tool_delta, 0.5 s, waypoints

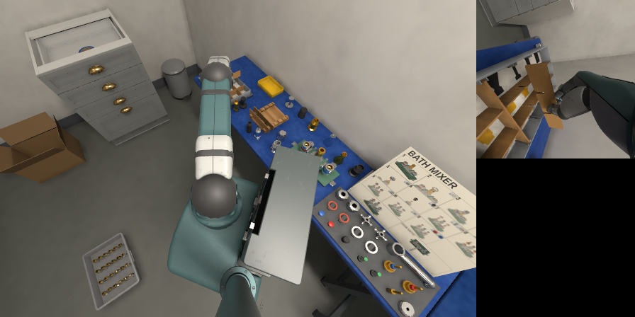R -57 748 940, 44 80 42, -61 -8 79, 0, tips 16 41 124, 22 55 126, 4 55 125. Base. Head -71 62. Camera 856, 0 88 47, 100 0 0

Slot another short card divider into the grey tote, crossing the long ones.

R517513516499499500500t500507498i499497499m501498499 B500500500 E501500
